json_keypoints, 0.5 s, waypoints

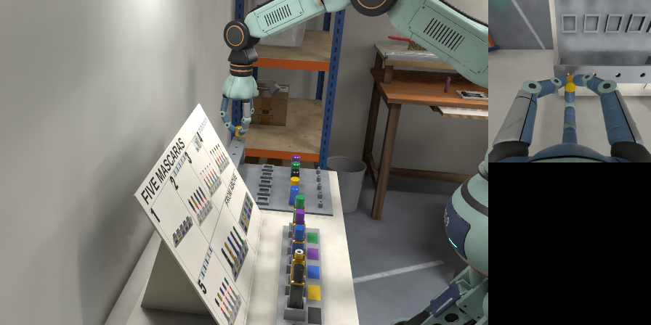R 587 -235 117, 0 0 -100, 49 87 0, 13, tips 0 -13 146, 13 7 146, -13 8 146. Base. Camera 430 977 559, 10 -91 -41, -99 -13 4
{"arm": {"points": [586.9, -234.9, 236.7, 578.5, -249.7, 116.8, 594.6, -220.8, 116.7], "thumb": [0.0, -13.3, 146.3], "index": [13.1, 7.2, 146.0], "middle": [-13.0, 7.9, 146.2]}, "base": [0.0, 0.0, 0.000]}

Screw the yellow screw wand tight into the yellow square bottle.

{"arm": {"points": [570.1, -188.7, 331.1, 564.7, -198.1, 211.1, 574.8, -180.0, 211.0], "thumb": [0.0, -4.0, 141.8], "index": [0.1, 1.4, 139.1], "middle": [-1.0, -0.2, 139.1]}, "base": [-0.3, 0.4, 0.000]}
